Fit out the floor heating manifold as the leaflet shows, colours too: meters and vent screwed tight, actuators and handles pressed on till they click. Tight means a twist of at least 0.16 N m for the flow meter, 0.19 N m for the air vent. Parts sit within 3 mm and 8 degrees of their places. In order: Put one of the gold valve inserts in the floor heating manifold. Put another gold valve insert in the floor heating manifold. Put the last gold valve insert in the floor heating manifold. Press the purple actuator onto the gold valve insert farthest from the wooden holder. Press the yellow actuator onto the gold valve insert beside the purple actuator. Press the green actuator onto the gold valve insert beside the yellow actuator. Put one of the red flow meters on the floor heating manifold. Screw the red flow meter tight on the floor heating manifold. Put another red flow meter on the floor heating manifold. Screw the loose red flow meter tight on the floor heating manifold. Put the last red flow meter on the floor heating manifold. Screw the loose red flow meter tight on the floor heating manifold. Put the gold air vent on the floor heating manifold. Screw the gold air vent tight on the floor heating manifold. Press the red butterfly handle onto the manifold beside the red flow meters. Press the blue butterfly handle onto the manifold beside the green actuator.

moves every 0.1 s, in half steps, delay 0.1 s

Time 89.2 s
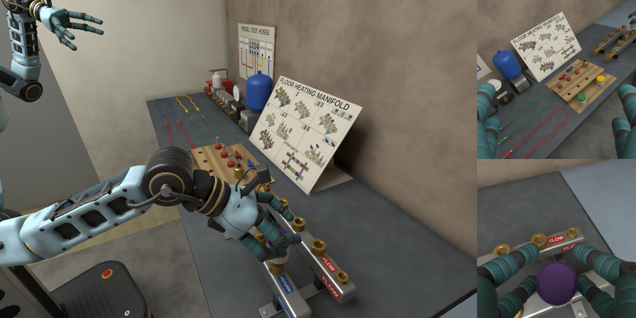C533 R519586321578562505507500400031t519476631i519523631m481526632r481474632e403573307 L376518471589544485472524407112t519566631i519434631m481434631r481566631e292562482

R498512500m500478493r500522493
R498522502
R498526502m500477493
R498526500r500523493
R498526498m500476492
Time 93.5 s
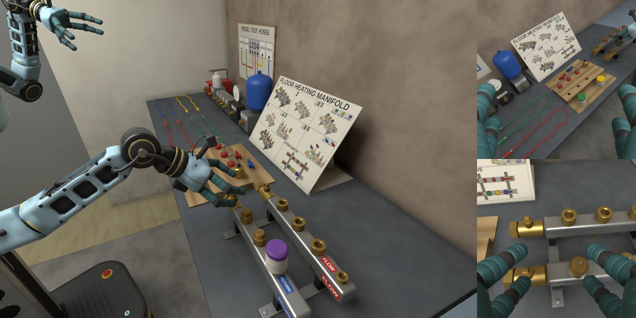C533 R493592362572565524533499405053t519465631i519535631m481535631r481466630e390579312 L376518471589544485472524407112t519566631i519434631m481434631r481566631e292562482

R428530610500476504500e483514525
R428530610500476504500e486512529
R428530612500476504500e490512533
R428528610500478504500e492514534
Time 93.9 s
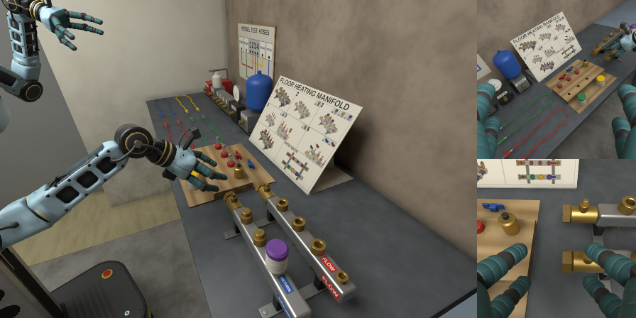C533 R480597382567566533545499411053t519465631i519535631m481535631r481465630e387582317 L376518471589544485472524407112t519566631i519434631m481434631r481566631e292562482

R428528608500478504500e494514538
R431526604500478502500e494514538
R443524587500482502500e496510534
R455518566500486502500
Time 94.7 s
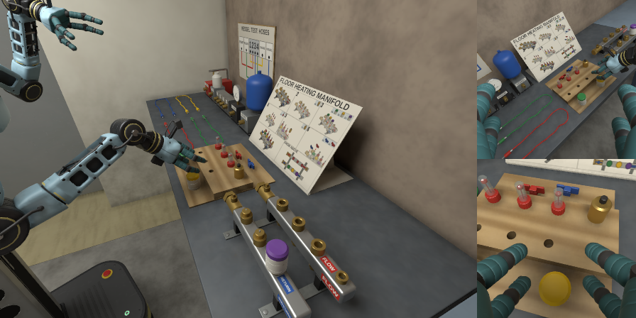C533 R462604410558568544560500420053t519465631i519535631m481535631r481465630e385585327 L376518471589544485472524407112t519566631i519434631m481434631r481566631e292562482

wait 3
R500502498
R500504498
hold
hold
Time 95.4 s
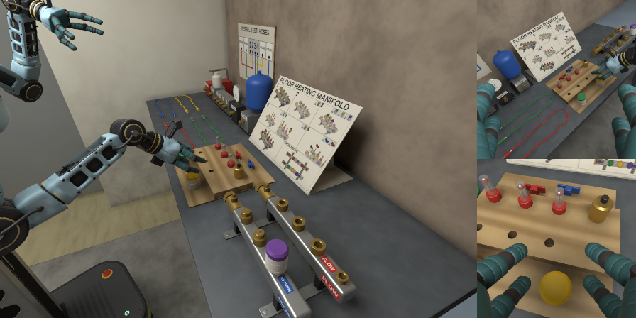C533 R462604410558568544561500420053t519465631i519535631m481535631r481465630e385585327 L376518471589544485472524407112t519566631i519434631m481434631r481566631e292562482

hold
R498516500500498500500
R498532500
R498544500500498502500
R498550500
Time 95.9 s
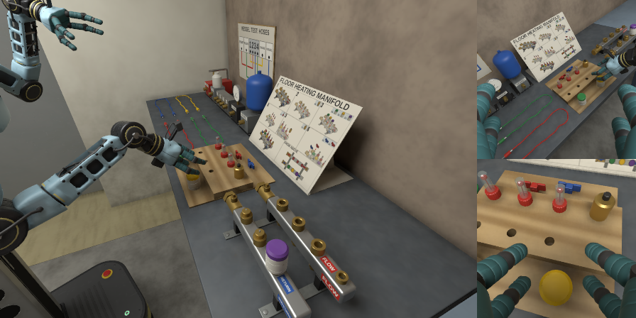C533 R462607410558568544561500421053t519465631i519535631m481535631r481465630e384585327 L376518471589544485472524407112t519566631i519434631m481434631r481566631e292562482

R498548500
R498542498
R498528498
hold
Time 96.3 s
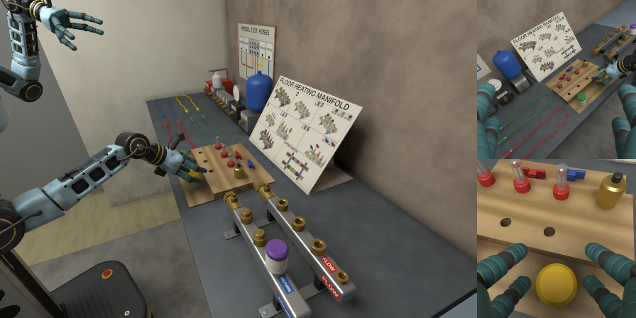C533 R462615410557569545562500421053t519465631i519535631m481535631r481465630e383585327 L376518471589544485472524407112t519566631i519434631m481434631r481566631e292562482

hold
hold
hold
R500502498t500511500i500489500m500489500r500511500
Rt500507499i500490499m500490499r500510499
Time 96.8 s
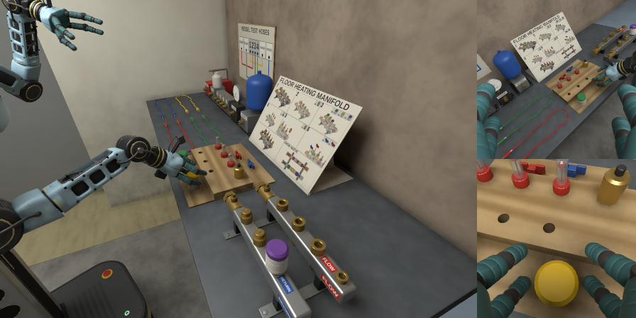C533 R462616410557569545562500421053t519465631i519535631m481535631r481465630e382585327 L376518471589544485472524407112t519566631i519434631m481434631r481566631e292562482

R500504498t500503500i500496500m500496500r500504500
Rt500504500i500495500m500495500
Rt500509498i500487497m500486497r500513497
Rt500519494i500472490m500471489r500529490
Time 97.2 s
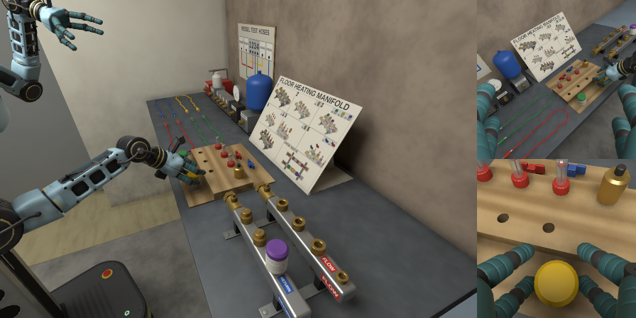C533 R462616410557569545561500421039t519472631i519527631m481528631r481472630e382585327 L376518471589544485472524407112t519566631i519434631m481434631r481566631e292562482

Rt500523490i500465482m500462481r500539482
R500498500t500514495i500478489m500467485r500534486
R500478500t500487506i500520508m500498501r500503501
R502454496r500504501e512500495
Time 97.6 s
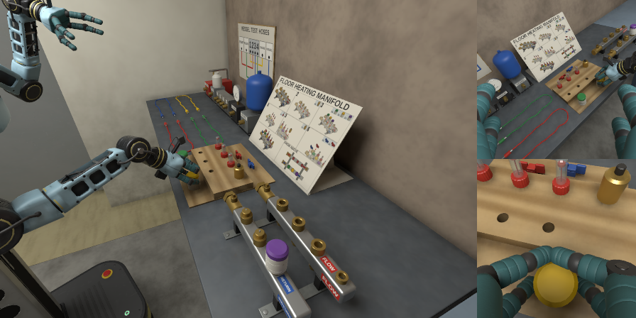C533 R462616410557569545561500421000t519491625i519501622m481525631r481474630e382585327 L376518471589544485472524407112t519566631i519434631m481434631r481566631e292562482

R511434483500504498500e518498491
R524428465500508500500r500506500
R543438440500512500500m500494499r500507499
R558452417500516500500r500507499
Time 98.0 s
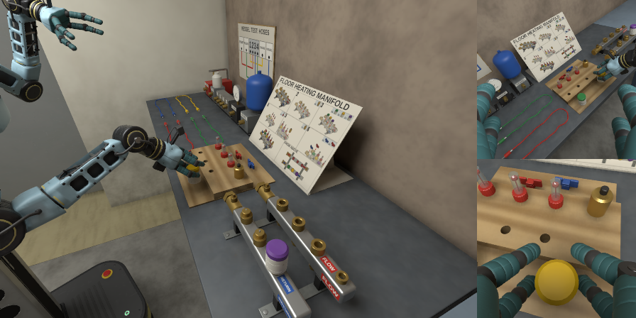C533 R464607408558569544560500420029t519477631i519522631m481527632r481473632e385585325 L376518471589543485472524407112t519566631i519434631m481434631r481566631e292562482

R565462404500520500500m500493498r500507499
R569464400500522500500m500492498r500508498e518488469
R569466400500522500500m500491498e522488471
R571466400500522498500m500491498r500509498e525488473
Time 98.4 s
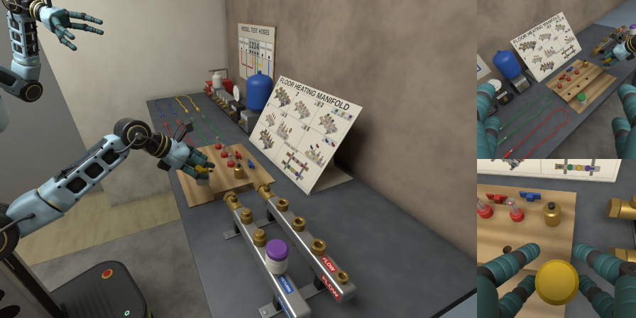C533 R474599392562569538551501414030t519477631i519523631m481527632r481474632e388583321 L376518471589543485472524407112t519566631i519434631m481434631r481566631e292562482

R571466398498522498500m500490498e525488479
R569466398498522498500m500489497r500510497e527488483
R569466400498522500500e529488484
R569466400500522500500m500488497r500511497e533488486
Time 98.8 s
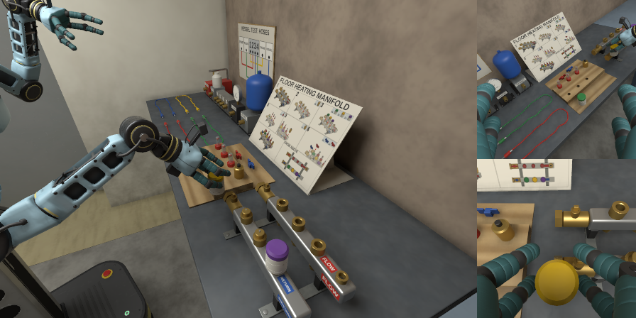C533 R487592375566569529540500408030t519477631i519523631m481527632r481474632e392581316 L376518471589543485472524407112t519566631i519434631m481434631r481566631e292562482

R569466400500522500500m500488497e535486486
R569466400500522498500m500487497r500512497e537484488
R569464400498522498500e541482488
R567466402498522498500m500486496r500513496e544482490
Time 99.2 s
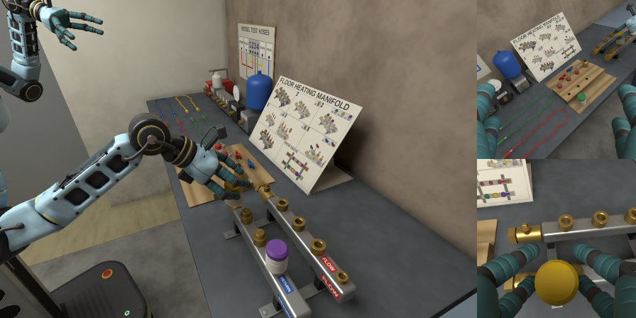C533 R499586357569569521528501404030t519477631i519523631m481527632r481474632e398578314 L376518471589543485472524407112t519566631i519434631m481434631r481566631e292562482

R561478411498520500500e538484492
R552496423500518500500m500485496r500514496e528488495
R533520450
R515536475m500484495r500515496
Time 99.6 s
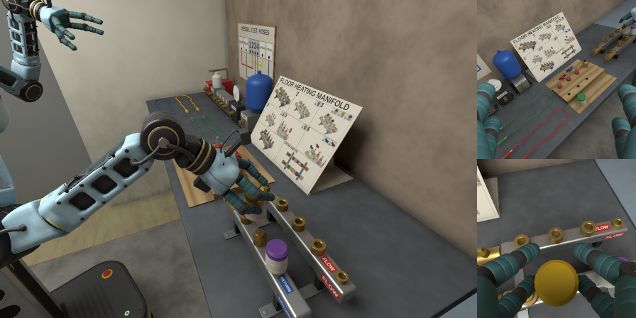C533 R511582341571569512517500401030t519477631i519523631m481526632r481474631e405575312 L376518471589544485472524407112t519566631i519434631m481434631r481566631e292562482

R502534492
Rr500516496
Rm500483495r500516495
Rr500517495
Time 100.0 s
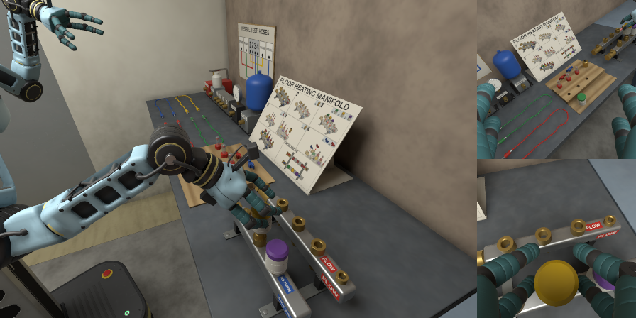C533 R513587338572569511514500401030t519477631i519523631m481526631r481474631e404576313 L376518471589544485472524407112t519566631i519434631m481434631r481566631e292562482

Rm500482495
hold
Rr500518495
Rm500481494
R498500500r500519494
Rm500480494
Rr500520494
Rm500479494
Rm500479493r500521494
hold
Rm500478493r500522493
R498506498
R496518496m500477493
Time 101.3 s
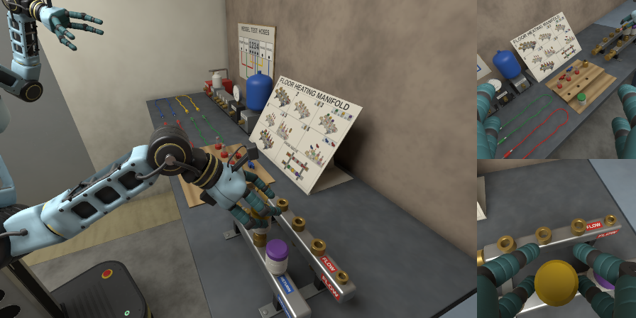C533 R512587338572569511514500401030t519477631i519523631m481526631r481474631e404576313 L376518471589544485472524407112t519566631i519434631m481434631r481566631e292562482

R494526496r500523493
R496526496m500477492
R498526498m500476492r500524492
R498528500
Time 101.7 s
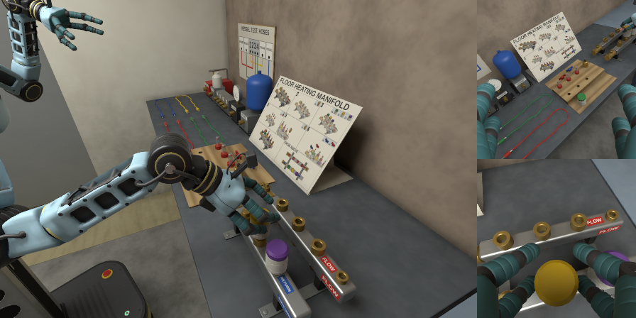C533 R512591338572569511514500401030t519477631i519523631m481526631r481474631e402577313 L376518471589544485472524407112t519566631i519434631m481434631r481566631e292562482

R498532500
R498534500m500475492r500525492
R498526498m500475491
R498516498r500526491
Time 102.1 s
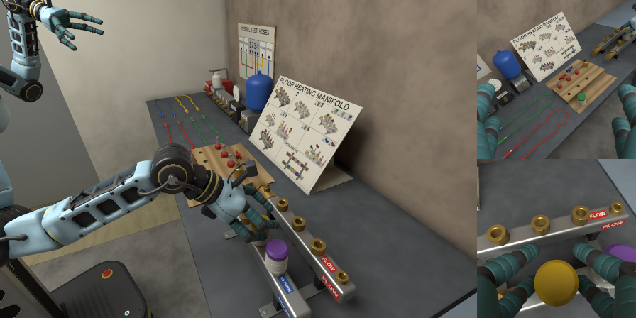C533 R512596338572569511514500401030t519477631i519523631m481526631r481474631e401578314 L376518471589544485472524407112t519566631i519434631m481434631r481566631e292562482

Rm500474491
hold
Rm500473491r500527491
Rm500473490
hold
R500502498m500472490r500528490
R500494498
hold
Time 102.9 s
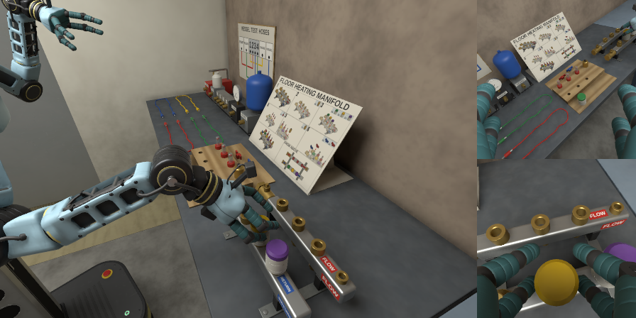C533 R512596338572569511514500401030t519477631i519523631m481526631r481474631e401578314 L376518471589543485472524407112t519566631i519434631m481434631r481566631e292562482

R498494498m500471489r500529490
Rr500529489
R498496500m500471489r500530489
hold
Rm500470488r500531488
Rt500488500i500512500m500481493r500520493
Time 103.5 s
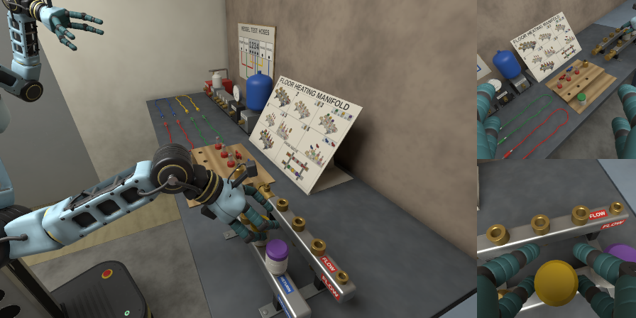C533 R512596338572569511514500401030t519477631i519523631m481525631r481474632e401578314 L376518471589544485472524407112t519566631i519434631m481434631r481566631e292562482

R498498498m500483493r500518493
Rm500485493r500516493
Rm500486494r500515494
Rm500488495r500513495
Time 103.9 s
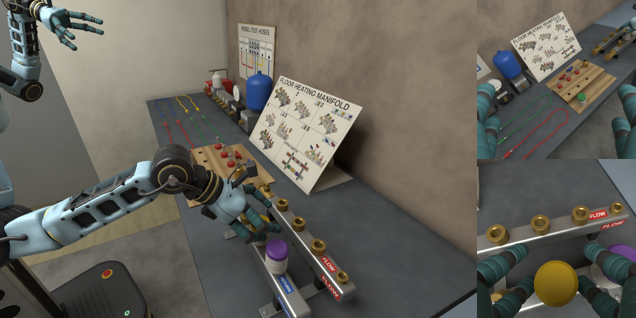C533 R512596338572569511514500401052t519465631i519534631m481526630r481474631e401578314 L376518471589544485472524407112t519566631i519434631m481434631r481566631e292562482

Rm500490496r500512496
R496484500m500491497r500510496e504494492
R496458500m500493498r500509497e511490489
R489442513500498500500m500494498r500508497e513490489
R474442535500494500500m500496499r500506498
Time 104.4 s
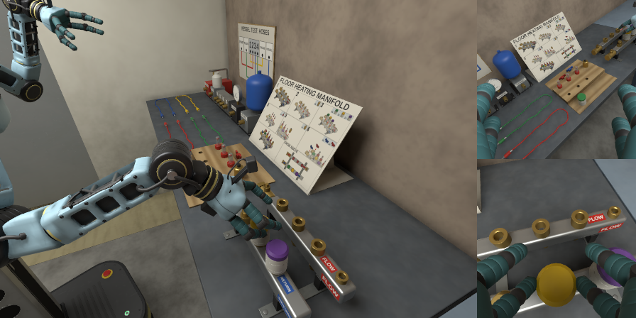C533 R512591338572568511514500401054t519465631i519535631m481526629r481474630e401577313 L376518471589544485472524407112t519566631i519434631m481434631r481566631e292562482

R457464564500486500500m500505501r500495501
R445490587500480500500m500512503r500488503
R435508604500478500500m500512502r500487503e472514509
R430518612500476500500e471514512
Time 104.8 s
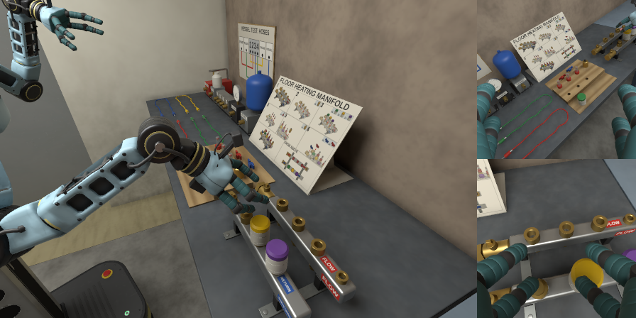C533 R505585349571568516522500403054t519465631i519535631m481529630r481472630e401577313 L376518471589544485472524407112t519566631i519434631m481434631r481566631e292562482

R428520614502476500500e471512514
R428522614502474500500e473514517
R428522612502474500500e477514519
R428522612502474500500r500499500e483512521
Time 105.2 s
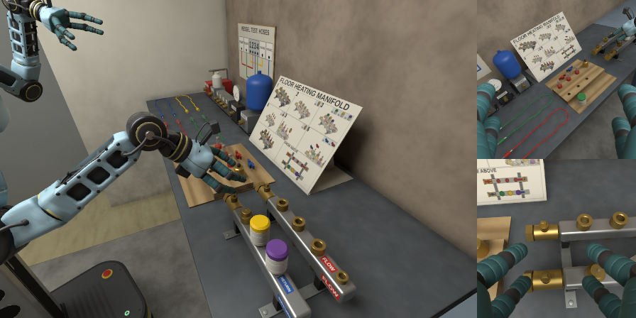C533 R493588369569568526536500407054t519465631i519535631m481534631r481466631e396580316 L376518471589544485472524407112t519566631i519434631m481434631r481566631e292562482

R428520612502474500500e487512523
R428520614502474500500e489512527
R428520614502476500500e492512530
R428520614502476500500
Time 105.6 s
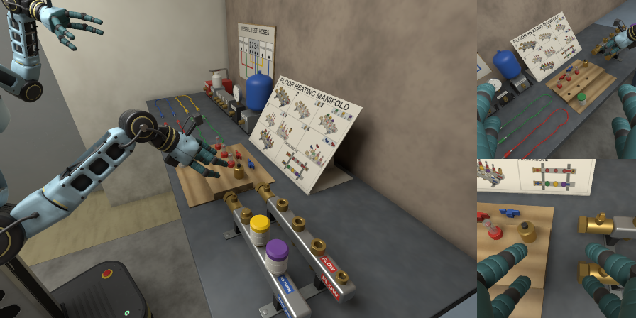C533 R480592389564568536549500413054t519465631i519535631m481534631r481465631e393582320 L376518471589544485472524407112t519566631i519434631m481434631r481566631e292562482

R430518612502474500500
R430520612500474500500
R430518612500474500500e500510544
R428520612502474500500e502510546
